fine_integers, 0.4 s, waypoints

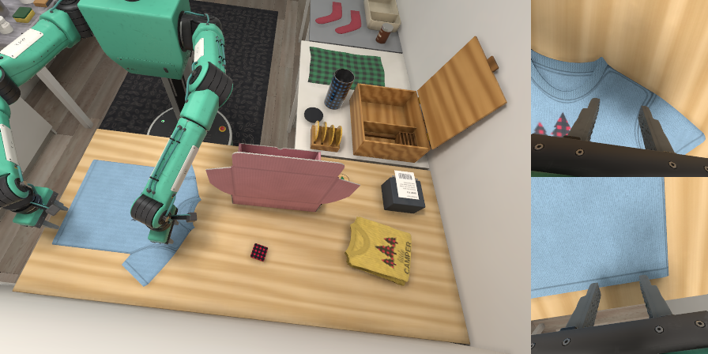R 797 -118 58, 0 0 -100, 100 0 0, 52. L 798 256 54, 0 0 -100, 100 -1 0, 52. Base. Camera 984 528 888, -46 1 -89, -11 99 7
79733,-11786,5768,22164,22249,3,5201,79814,25583,5436,-22281,-22134,13,5201,0,0,0

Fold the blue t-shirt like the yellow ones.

80136,-12274,1754,22168,22241,-2,5201,79611,26207,1503,-22268,-22140,20,5201,2,-5,-1
